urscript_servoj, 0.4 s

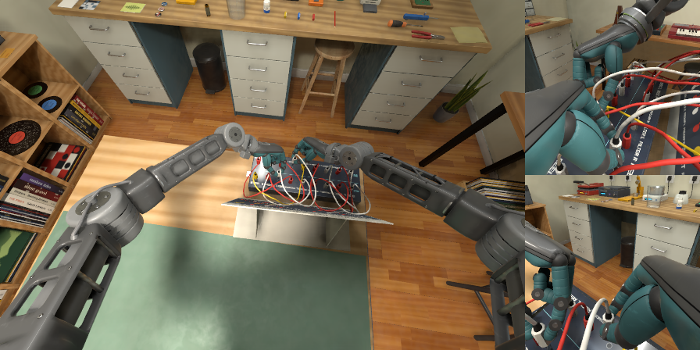R joints 61 45 -89 82 96 -20 17, 599 -121 121, -12 55 -83, 96 27 5, 2, tips 15 34 124, 16 59 125, 7 45 63, -10 43 56. L joints 60 16 -80 58 112 -51 -25, 546 -57 123, -45 -31 -84, -55 83 -1, 3, tips 14 -34 123, 16 -59 125, 6 -45 62, -10 -43 56. Torso joints 473. Base. Head 0 65. Camera 221 0 795, 42 0 -91, 0 -100 0
servoj([1.0677, 0.7885, -1.5469, 1.4389, 1.6754, -0.3516, 0.2882]) # right
rq_move(248) # right
set_thumb([0.015, 0.034, 0.124]) # right
set_index([0.016, 0.059, 0.125]) # right
set_middle([0.007, 0.045, 0.063]) # right
set_ring([-0.010, 0.043, 0.056]) # right
servoj([1.0519, 0.2772, -1.3969, 1.0197, 1.9522, -0.8859, -0.4308]) # left
rq_move(248) # left
set_thumb([0.014, -0.034, 0.123]) # left
set_index([0.016, -0.059, 0.125]) # left
set_middle([0.006, -0.045, 0.062]) # left
set_ring([-0.010, -0.043, 0.056]) # left
set_torso([0.473])
set_base([0.000, 0.000, 0.0000])
set_head([-0.0010, 1.1358])

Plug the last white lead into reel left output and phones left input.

servoj([1.0669, 0.7761, -1.5504, 1.4223, 1.6716, -0.3591, 0.2905]) # right
rq_move(255) # right
set_thumb([0.016, 0.041, 0.122]) # right
set_index([0.017, 0.051, 0.123]) # right
set_ring([-0.010, 0.042, 0.056]) # right
servoj([1.0444, 0.2614, -1.3929, 0.9922, 1.9569, -0.8929, -0.4437]) # left
rq_move(255) # left
set_thumb([0.015, -0.042, 0.122]) # left
set_index([0.017, -0.052, 0.123]) # left
set_middle([0.006, -0.044, 0.063]) # left
set_ring([-0.010, -0.043, 0.055]) # left
set_head([0.0013, 1.1350])
